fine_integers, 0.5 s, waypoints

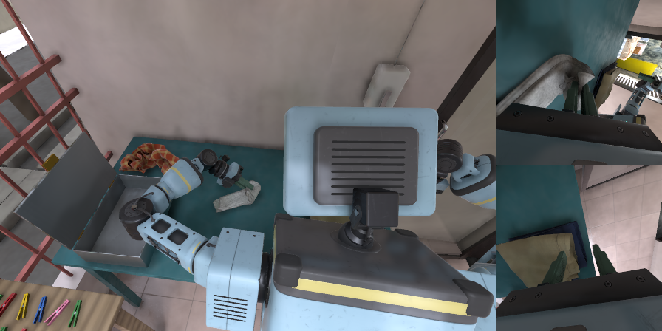R 428 -263 903, 0 1 -100, 2 -100 0, 49. L 491 270 781, -6 -82 -57, -4 -57 82, 8. Base. Camera -107 202 1569, 67 8 -74, 14 -99 2
42832,-26328,90326,-31365,-243,-69,4915,49057,27004,78060,21801,-733,-391,768,0,0,0

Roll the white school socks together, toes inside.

42854,-26357,90305,-31367,-243,-65,4915,49127,27299,76792,21458,-554,-276,738,-20,19,-1
